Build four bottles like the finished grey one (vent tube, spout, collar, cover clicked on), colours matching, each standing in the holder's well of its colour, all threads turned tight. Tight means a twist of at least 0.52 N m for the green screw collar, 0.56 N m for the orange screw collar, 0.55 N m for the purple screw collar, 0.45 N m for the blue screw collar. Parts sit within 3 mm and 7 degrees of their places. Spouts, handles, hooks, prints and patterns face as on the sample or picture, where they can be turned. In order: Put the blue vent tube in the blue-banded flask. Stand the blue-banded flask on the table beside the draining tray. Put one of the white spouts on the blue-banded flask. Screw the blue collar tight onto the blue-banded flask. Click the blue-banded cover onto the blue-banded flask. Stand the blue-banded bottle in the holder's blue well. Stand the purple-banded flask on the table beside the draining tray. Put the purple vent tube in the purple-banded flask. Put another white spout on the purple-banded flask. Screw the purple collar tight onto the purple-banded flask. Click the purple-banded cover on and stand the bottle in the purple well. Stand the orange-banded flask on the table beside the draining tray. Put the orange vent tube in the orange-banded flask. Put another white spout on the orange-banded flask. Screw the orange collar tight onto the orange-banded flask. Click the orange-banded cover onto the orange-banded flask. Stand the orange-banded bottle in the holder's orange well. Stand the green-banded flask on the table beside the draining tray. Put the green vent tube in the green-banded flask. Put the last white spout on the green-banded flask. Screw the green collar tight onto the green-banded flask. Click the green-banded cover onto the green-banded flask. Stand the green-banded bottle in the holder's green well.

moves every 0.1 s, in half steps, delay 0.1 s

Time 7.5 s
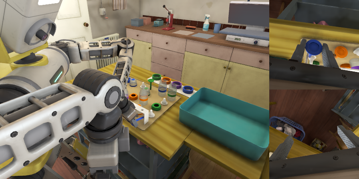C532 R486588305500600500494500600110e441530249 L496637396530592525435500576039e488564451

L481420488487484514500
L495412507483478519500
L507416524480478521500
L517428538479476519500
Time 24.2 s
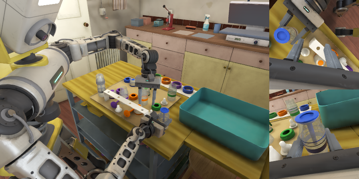C532 R537637406567519572573500432050e468620302 L513617407494596473402500519051e471560478

L480500505492538502497
L478502506493538504500
L478504506491536505500
L478502506492538507500
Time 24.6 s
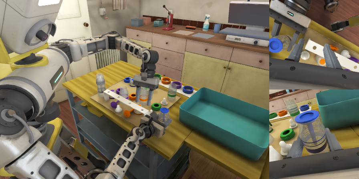C532 R537637406567519572573500432050e468620302 L508617408483594470413500549048e470562479

L478502506494538506500
L478502506494538506500
L479502508494538506500
L477502509495538507497
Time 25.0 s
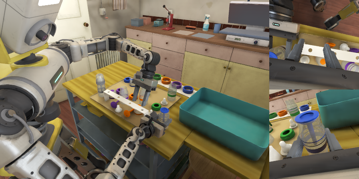C532 R537637406567519572573500432050e468620302 L503617409471591472430500571048e471564478

L477504509495538507500
L479504508495538507500
L480502509495538507500e513500486
L480502509498538508500e513498486
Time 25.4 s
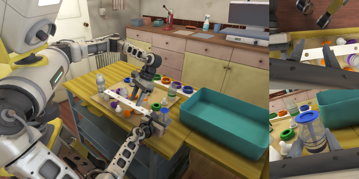C532 R537637406567519572573500432050e468620302 L498618411459589478453500588045e473565477

L478504510498538508500e513500486
L478504510498538508497
L481502511498536508500
L481504511501536509500
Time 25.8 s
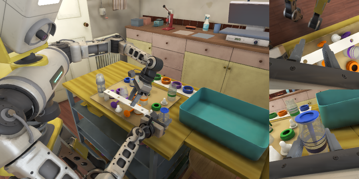C532 R537637406567519572573500432050e468620302 L494619413450586488476500597044e475565474

L481504511501538509500
L481504511501538509500e515484482
L481504511501538509500e518474478
L482504513502538508500e518470478
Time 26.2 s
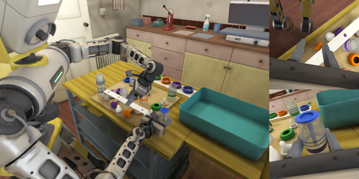C532 R537637406567519572573500432050e468620302 L490620415443582504508500600042e478565470

L481504511502538508497e515470478
L484506512502538508500e516468475
L484506512502538508500e514472476
L484506512504538507500
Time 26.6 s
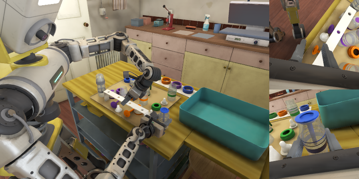C532 R537637406567519572573500432050e468620302 L486620418442578522535500593039e481558465

L484506512504538507500e512490477
L485508513505536509500e512492477
L486508512505536509497e513496474
L485510511506538506500e512484472
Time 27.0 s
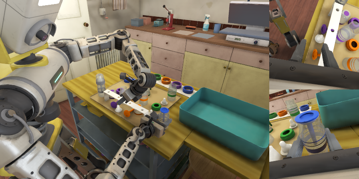C532 R537637406567519572573500432050e468620302 L482622421446574541560500580039e484556460

L485510511506538506500e513482470
L486510512507538505500
L488512511507538505500
L488514511507538505500
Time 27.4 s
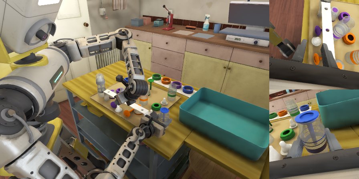C532 R537637406567519572573500432050e468620302 L479624423457569558580500560036e487553454

L490514510507538505497
L490516510506538503500
L492520509506536503500
L492522507508536502500e511502463
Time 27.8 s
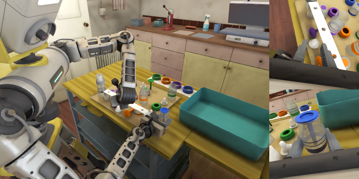C532 R537637406567519572573500432050e468620302 L477627425474565571594500535033e489556449

L496524505508538502500e513490446
L500524504507534500500e510494450
L502524503507530500500e509506463
L501518502504522500500
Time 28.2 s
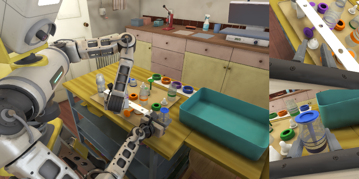C532 R537637406567519572573500432050e468620302 L476632427493560580600500509033e491555439

L501512502503514501500
hold
L500502500500502500500
hold
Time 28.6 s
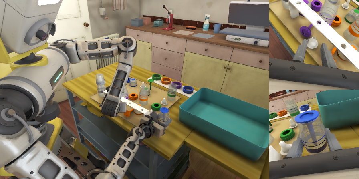C532 R537637406567519572573500432050e468620302 L476635427502558582600500497033e492558435

hold
L500508512
L500516523
L500524532
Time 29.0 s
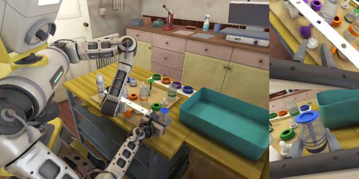C532 R537637406567519572573500432050e468620302 L476636428503558582600500496033e492558436

L501526534
L500520528
L501512518
L501506509
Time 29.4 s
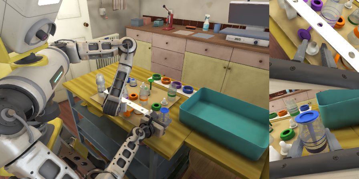C532 R537637406567519572573500432050e468620302 L476640434503558581600500497033e491560440

hold
hold
L500500500500500500477
hold
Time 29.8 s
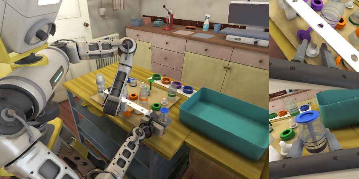C532 R537637406567519572573500432050e468620302 L476641436503558581600500496033e491560441

hold
hold
hold
L500502500500500500495
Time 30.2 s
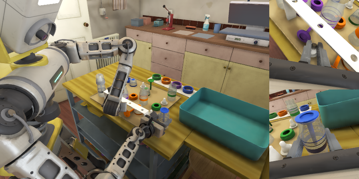C532 R537637406567519572573500432050e468620302 L476641436503558582600500496014e491560441

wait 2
L493494492
L487486485498498501500
L480476477500494500500
L476470475500490500500
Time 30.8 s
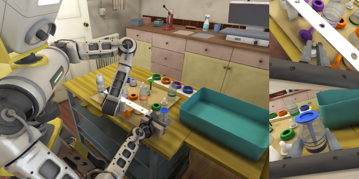C532 R537637406567519572573500432050e468620302 L474640434503558581600500497013e491560440

L482460476500480500500
L492452482500468500500
L503450485500462500500
L508454486500462500500
